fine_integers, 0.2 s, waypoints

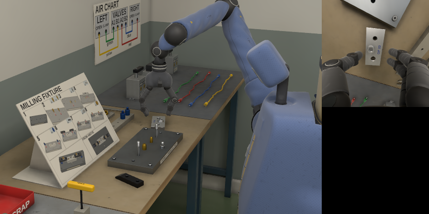R 545 -184 70, 2 0 -100, 98 21 2, 69, tips 0 -47 177, 15 45 178, -15 45 178. Base. Camera 134 1724 766, 19 -92 -33, -98 -21 2
54517,-18439,6970,19583,24338,196,6928,0,-4669,17652,1517,4534,17773,-1517,4482,17793,0,0,0

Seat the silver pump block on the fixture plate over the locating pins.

53894,-17825,6033,19385,24641,260,6923,0,-4613,17646,1517,4575,17776,-1517,4439,17799,-17,0,-3
